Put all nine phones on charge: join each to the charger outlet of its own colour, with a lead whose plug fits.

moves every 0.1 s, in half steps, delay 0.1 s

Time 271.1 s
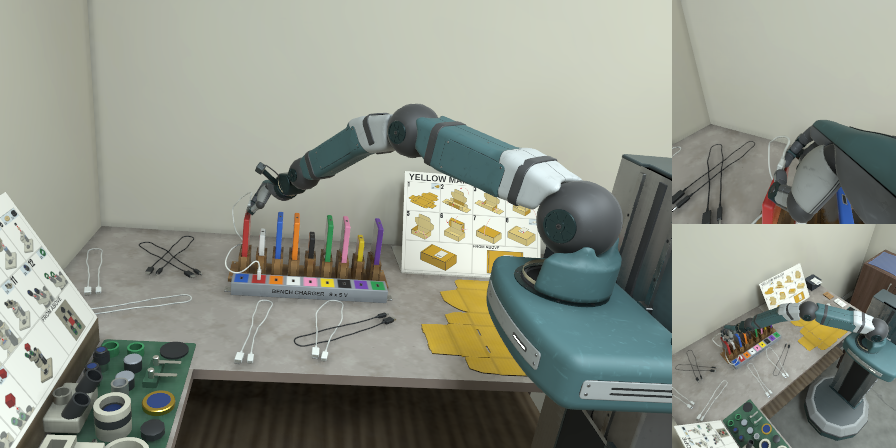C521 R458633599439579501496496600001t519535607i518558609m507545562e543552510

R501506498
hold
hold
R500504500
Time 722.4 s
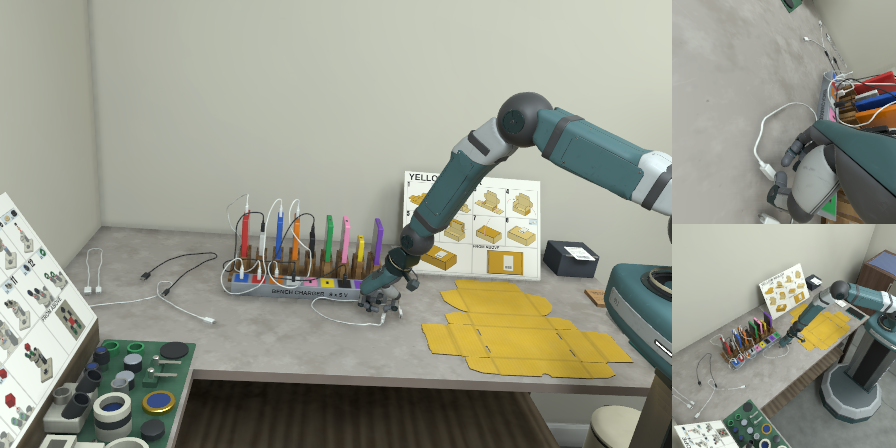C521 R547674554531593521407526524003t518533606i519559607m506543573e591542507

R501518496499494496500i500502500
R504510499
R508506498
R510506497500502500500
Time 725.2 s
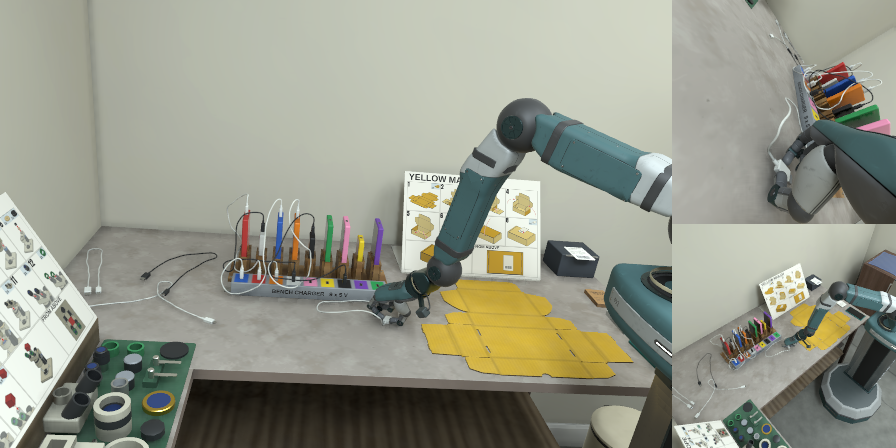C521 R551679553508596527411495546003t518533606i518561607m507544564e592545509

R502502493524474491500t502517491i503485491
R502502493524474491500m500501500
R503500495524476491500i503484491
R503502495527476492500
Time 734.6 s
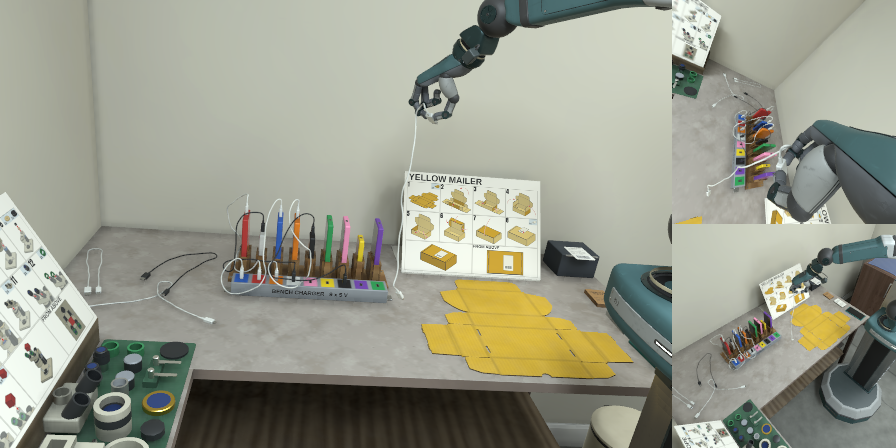C521 R557553543510599505422505562003t519535607i518561608m507545562e636483463

hold
hold
hold
hold
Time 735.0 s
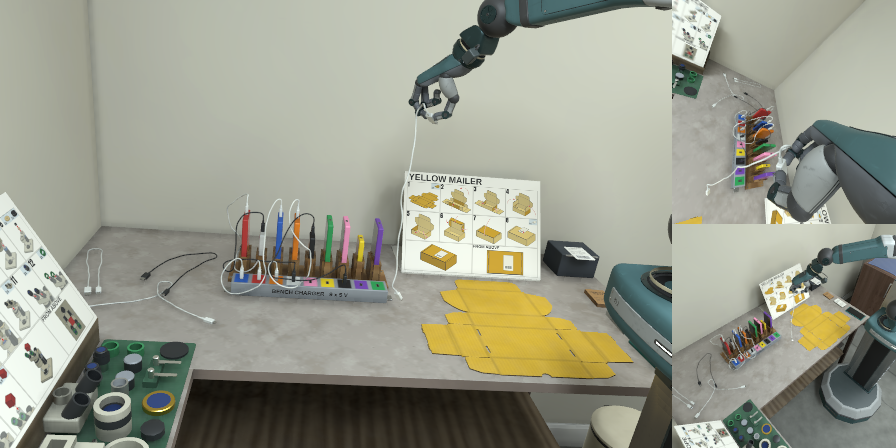C521 R557553543510599505422505562003t519535607i518561608m507545562e636483463

hold
hold
hold
hold
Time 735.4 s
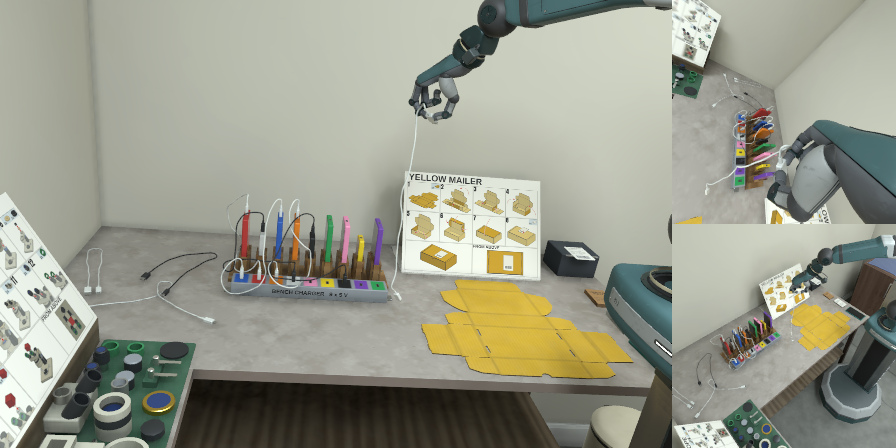C521 R557553543510599505422505562003t519535607i518561608m507545562e636483463

hold
hold
hold
hold
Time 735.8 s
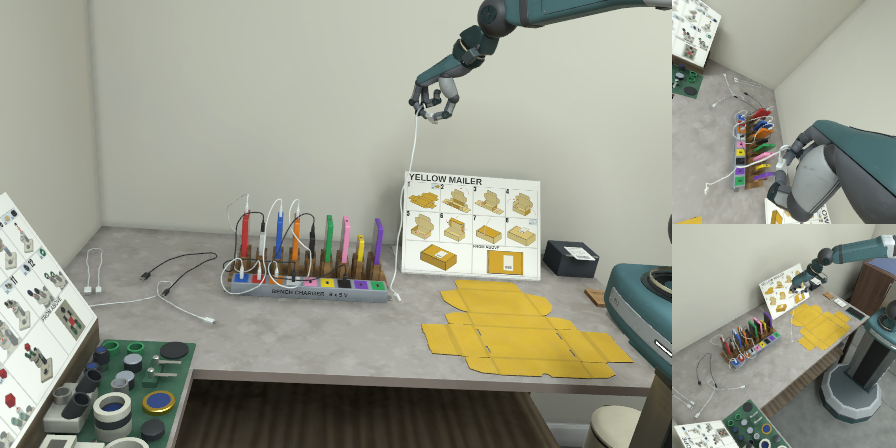C521 R557553543510599505422505562003t519535607i518561608m507545562e636483463

hold
hold
hold
hold
hold
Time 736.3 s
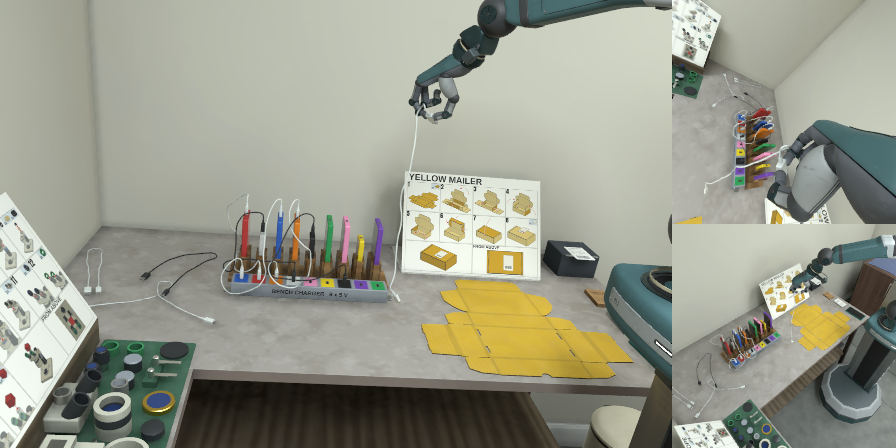C521 R557553543510599505422505562003t519535607i518561608m507545562e636483463

hold
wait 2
R491542484499496498500
R480584468498492499500
R468598462499490498500
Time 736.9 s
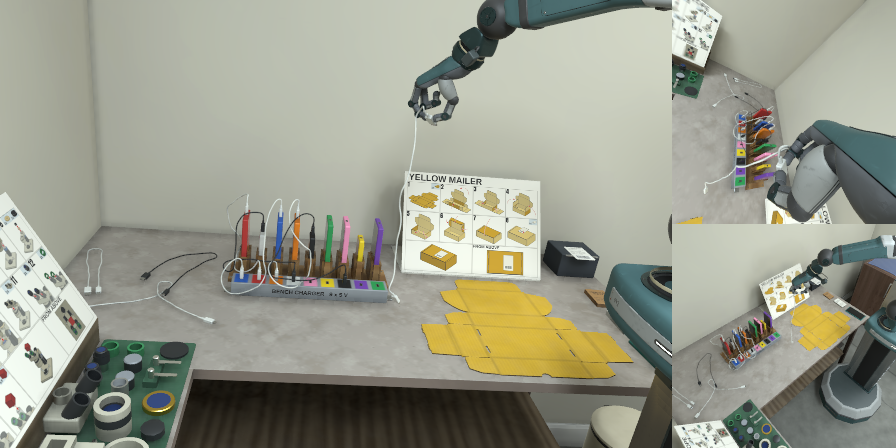C521 R556556542510599504421505561003t519535607i518561608m507545562e636483463

R457594461500488500500
R449590461500486500500
R443586463500486500500
R438586468501488502500
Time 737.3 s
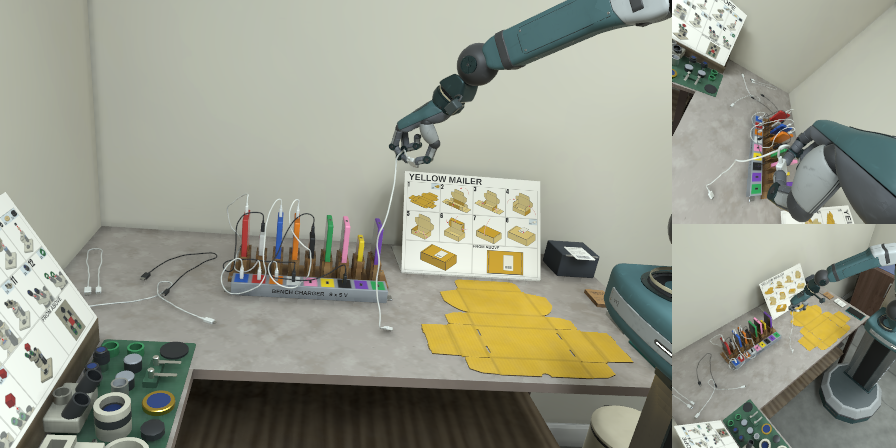C521 R548577534511599505416507554003t519535607i518561608m507545562e629485467

R436586475501490502500
R434586480500490500500
R433586486500490500500
R439588497501494502500
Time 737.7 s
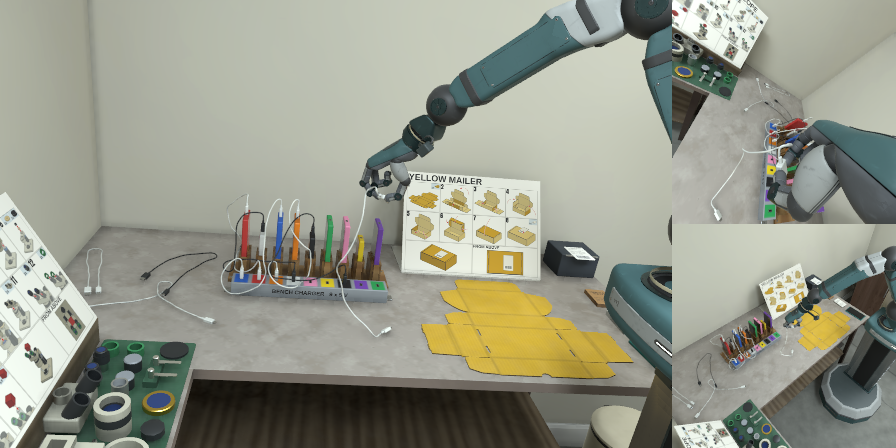C521 R534596529510599505412507546003t519535607i518561608m507545562e615492473

R445590512501496502500
R453588531501500502500
R462588547501504502500
R477588557499510502500
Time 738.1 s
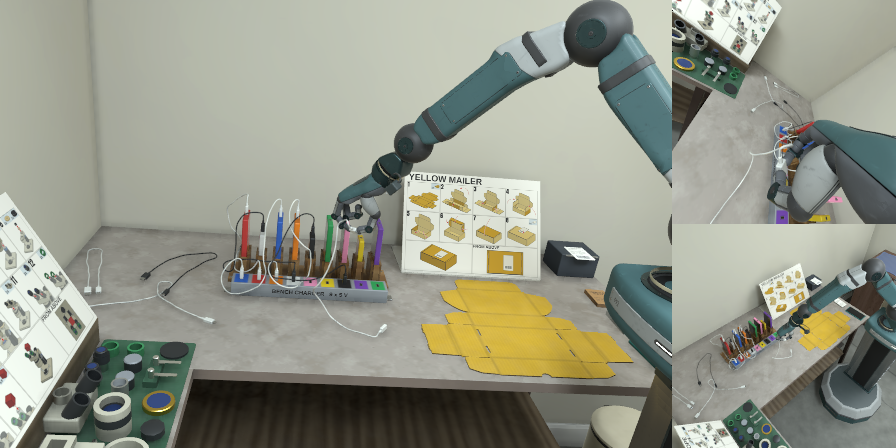C521 R522616531510599506410507543003t519535607i518561608m507545562e600504482

R495588560499514504500
R523586556498522509500
R547582553498528513500
R560578549496532516500
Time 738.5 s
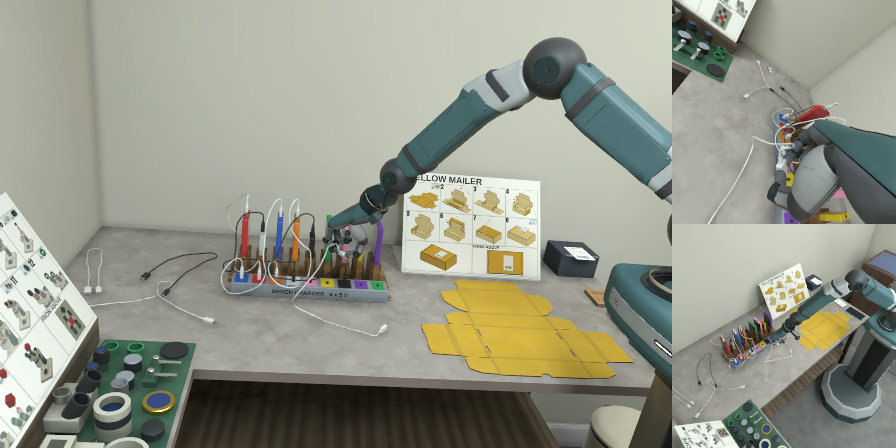C521 R521635543508600503415505553003t519535607i518561608m507545562e593519492

R565578545496532516500
R567578545496532514500
R565576543496532514500
R553560539494532516500
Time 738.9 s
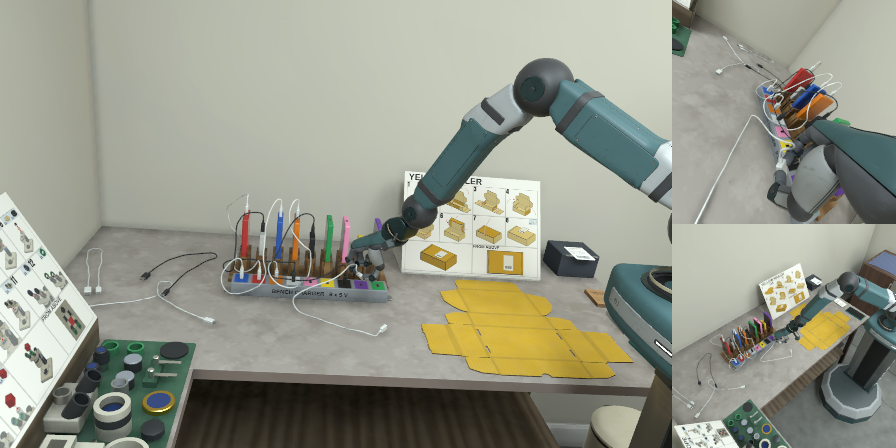C521 R534653553497600499430498571003t519535607i518561608m507545562e594528501

R540542536493532519500
R525522534493530519500
R512508534494530521500
R508502533492530521500
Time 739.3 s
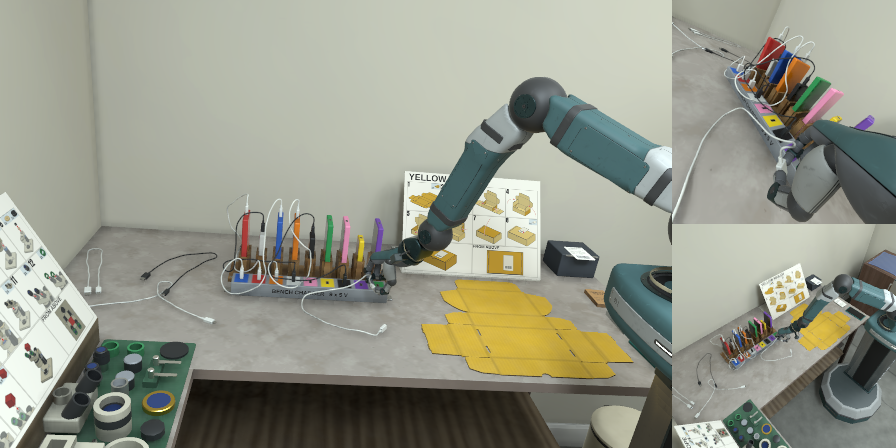C521 R542663560483598496450494586003t519535607i518561608m507545562e596535508

R507500531490530522500
R505500532492528521500
R507500531492528521500
R507500531490528522500
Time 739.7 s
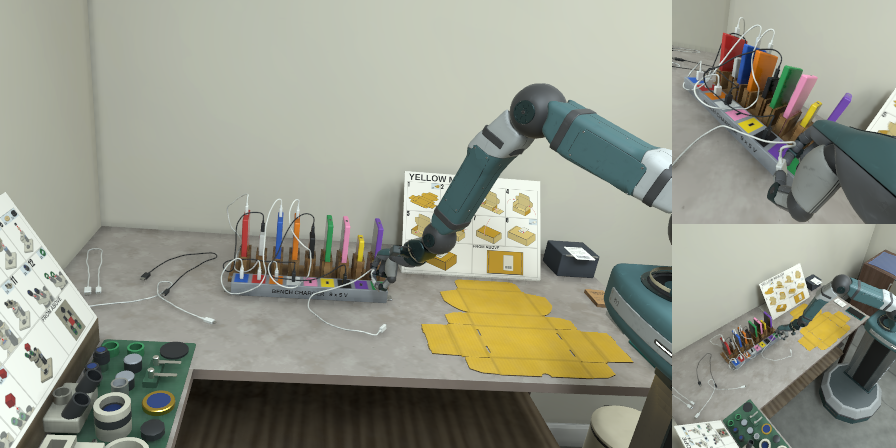C521 R542663567466594496471494596003t519535607i518561608m507545562e598538511

R505500532490528524500
R507502531492528523500
R509502531492526523500
R509502531490526524500
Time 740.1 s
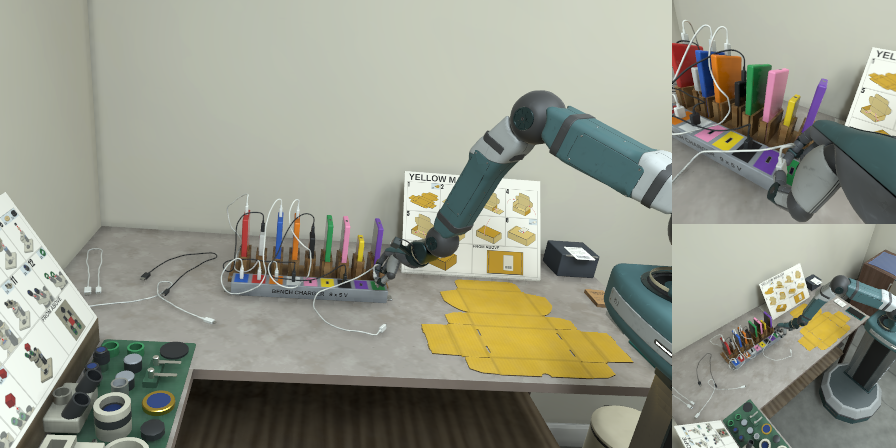C521 R543663574449586498493498600003t519535607i518561608m507545562e600542514

R507502529492526523500
R506500519496516514500
hold
hold
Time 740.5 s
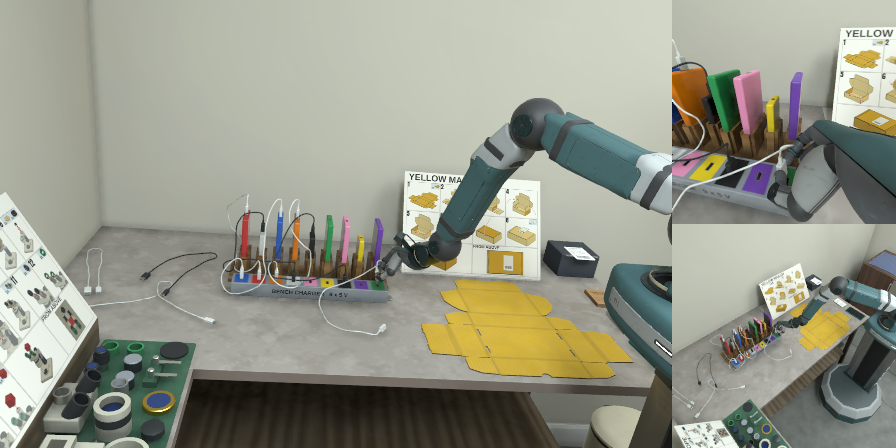C521 R544663580437577503509504599003t519535607i518561608m507545562e601545516

R500500500500500500500
hold
hold
R501502504499500498500
R500506506
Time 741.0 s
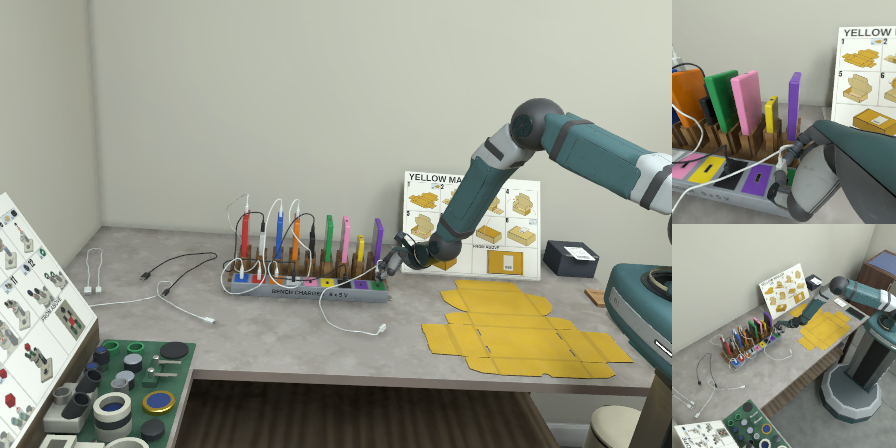C521 R544663580437577503510504599003t519535607i518561608m507545562e601545516

R499508504499500498500
R499510502
R500512500
R500514500
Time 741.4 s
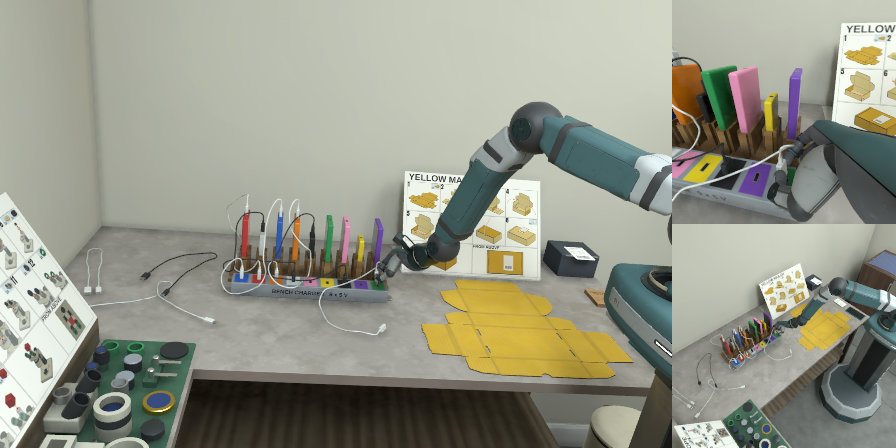C521 R544665581438578502510505599003t519535607i518561608m507545562e601547516

hold
hold
hold
R500506500
R500508500
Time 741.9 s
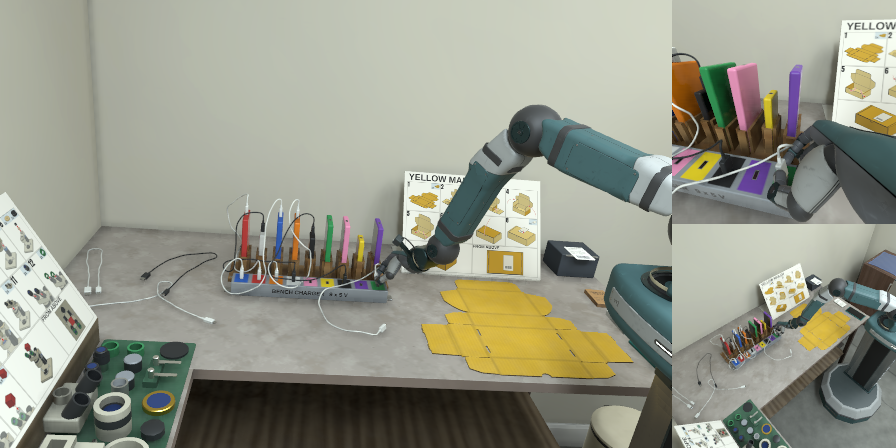C521 R544666581438578502510505599003t519535607i518561608m507545562e601548517

hold
hold
R503508497
R506506498
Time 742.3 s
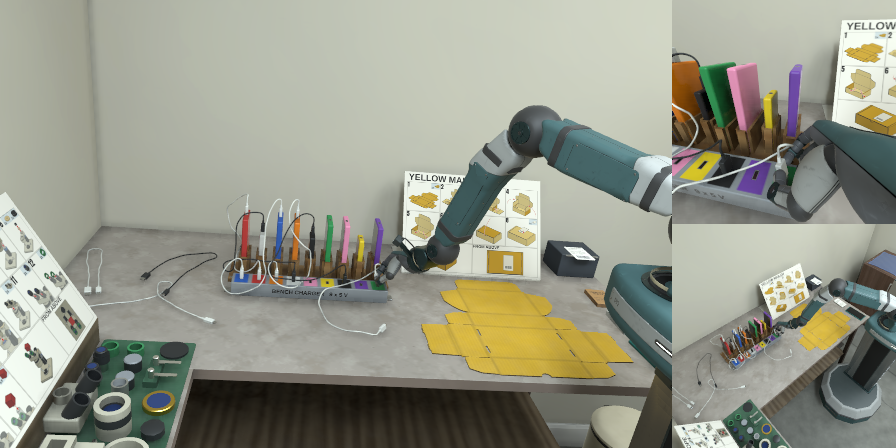C521 R544666581437578503510504599003t519535607i518561608m507545562e601549517

R508506498
R508506498
R508506500
R508506500499500498500
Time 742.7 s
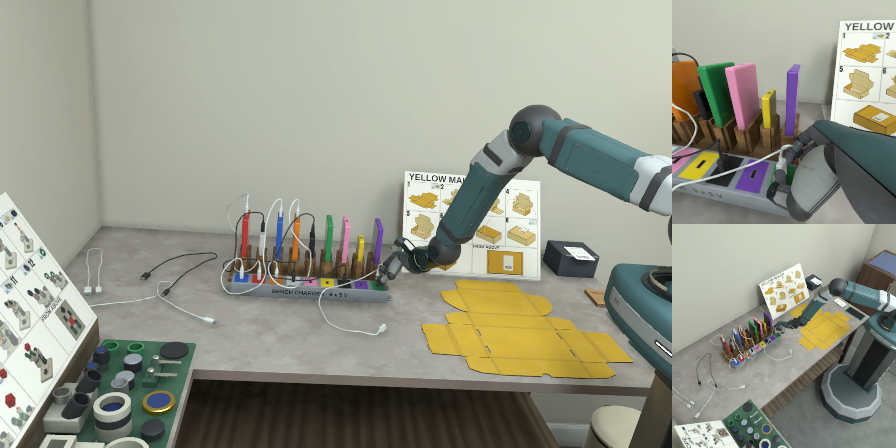C521 R545666581438578503510504599003t520535607i518561608m507545562e601548517

R506506500498496494500
R504506501499492488500
R502506501500490485500
R501506502500488485500
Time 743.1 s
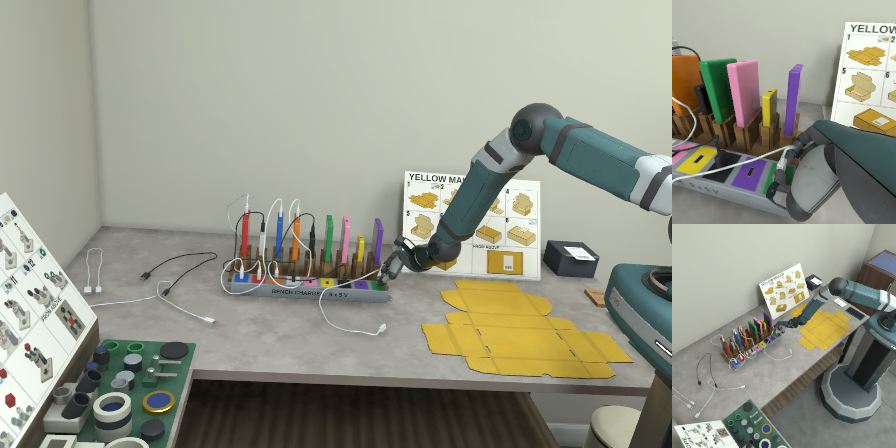C521 R546666581442582501506504600003t520535607i518560608m507545562e601547517

R501506502502486485500
R499506502504486484500
R499504502506486486500
R499504502507486488500
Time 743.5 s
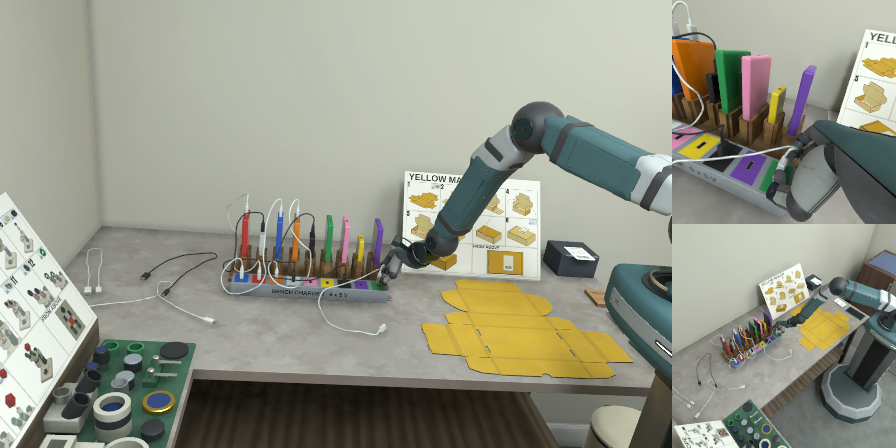C521 R546667581452587497497501600003t520534607i518560608m507545562e602547517

R499504502508488491500
R499504502510492497500
R500504500
R501504498
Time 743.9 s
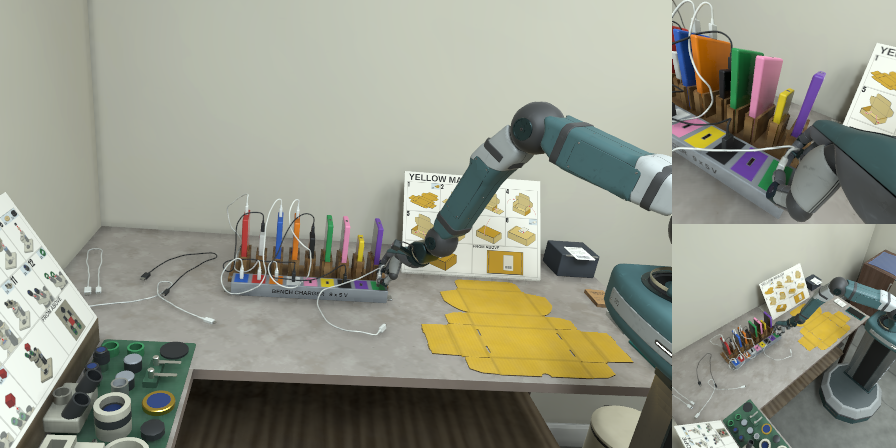C521 R546667581456590499489496599003t520534607i518560608m507545562e601547517

hold
R498502501
R498502501
hold
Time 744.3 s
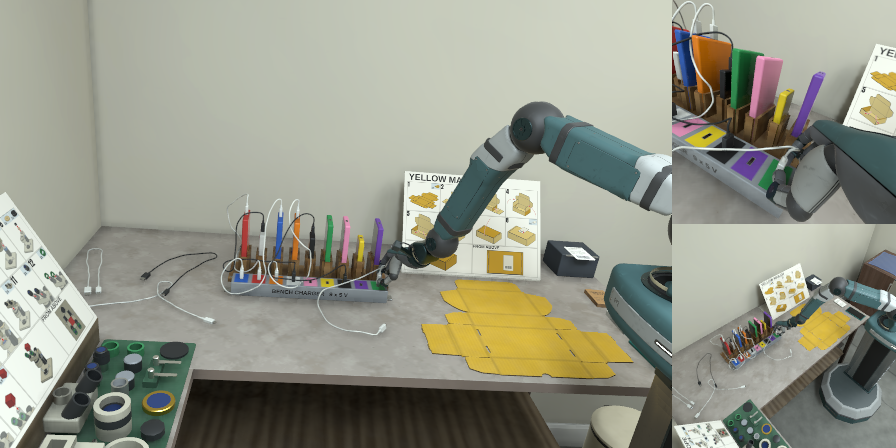C521 R546667581456590499489496599003t520534607i518560608m507545562e601547517

hold
R501506502501496496500t502528478i506474480
R499508502502492491500
R499510502501492489500
R498510501502492491500
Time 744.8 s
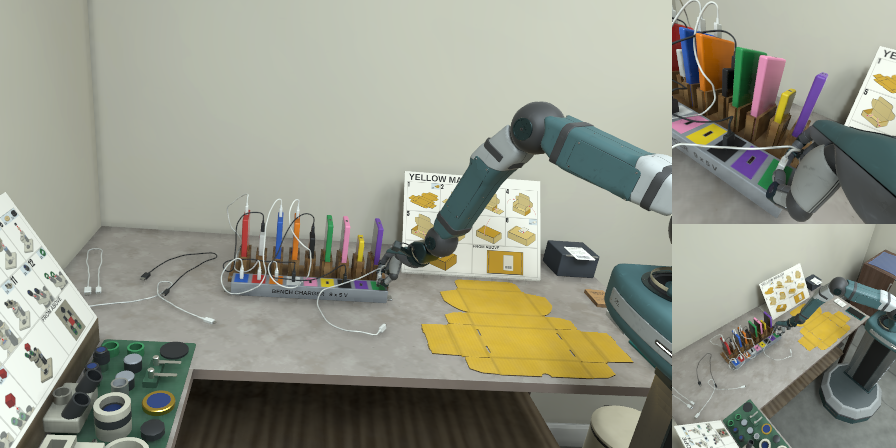C521 R546667581459591499486495599003t520534607i518560608m507545562e601547517

R498512501500500500500
R501514502498510509500
R500512500497506505500
R498514501499498496500
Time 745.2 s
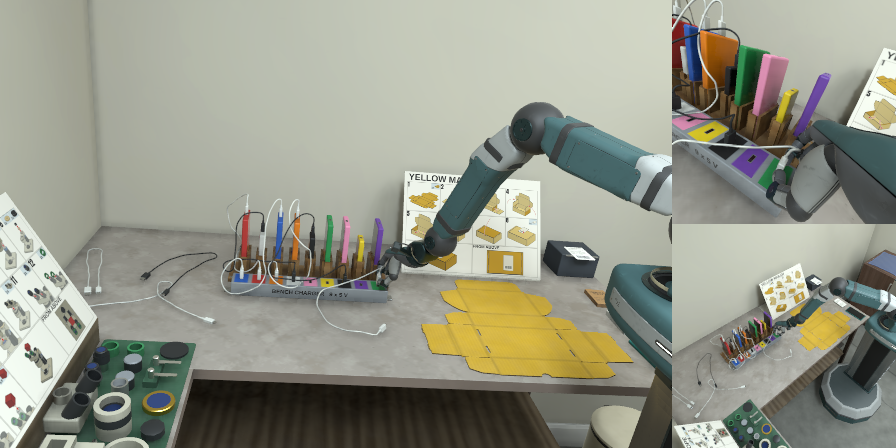C521 R546667581458591499487495599003t520534607i518560608m507545562e601547517

R498516501
R500518500
R500522500500500500500
R500524500
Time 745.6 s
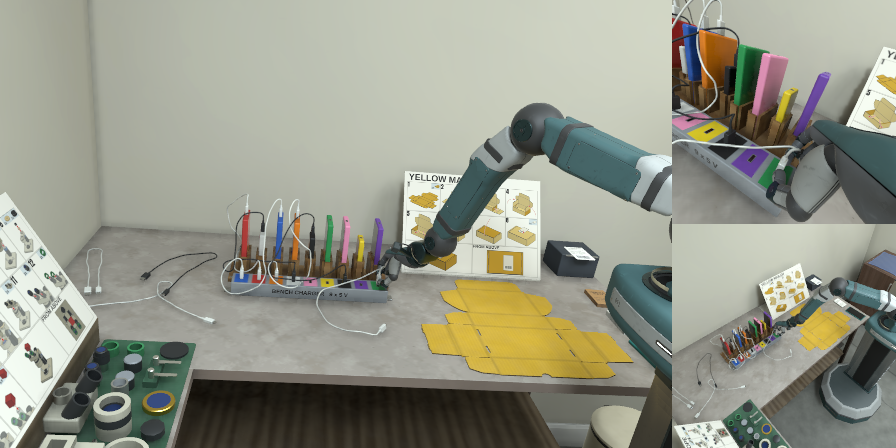C521 R546668581459591498486495599003t520534607i518560608m507545562e601547517

R500522500
R498520501
hold
hold
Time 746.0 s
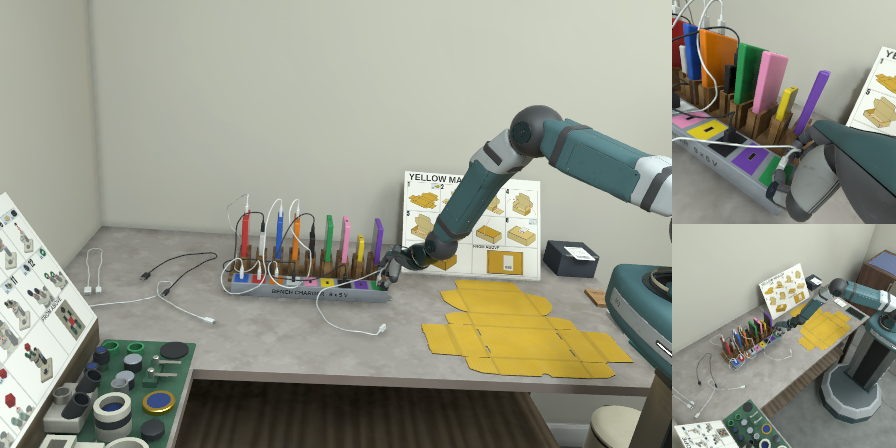C521 R547669581459591500486494599003t521534607i518560608m507545562e601549517

R498510499498500499500
R499502498
R500500500t500521486i504481486m500499503
R500500500t498507496i501495495m500499506
